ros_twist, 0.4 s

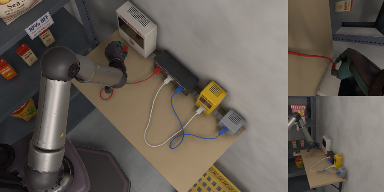R 536 321 51, 73 22 -64, -28 96 0, 7, tips 15 31 125, 15 63 126, 6 44 64, -10 41 58, -21 41 52. Camera 269 -247 1275, 18 27 -95, 83 -56 0

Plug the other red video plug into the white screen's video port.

twist: {linear: {x: 0.008, y: 0.006, z: -0.004}, angular: {x: -0.01, y: 0.01, z: -0.11}}
gripper: {position: 0.000}
thumb: {thumb_x: 0.000, thumb_y: 0.000, thumb_z: 0.000}
index: {index_x: 0.000, index_y: 0.000, index_z: 0.000}
middle: {middle_x: 0.000, middle_y: 0.000, middle_z: 0.000}
ring: {ring_x: -0.002, ring_y: 0.003, ring_z: -0.003}
little: {little_x: 0.000, little_y: 0.000, little_z: 0.000}
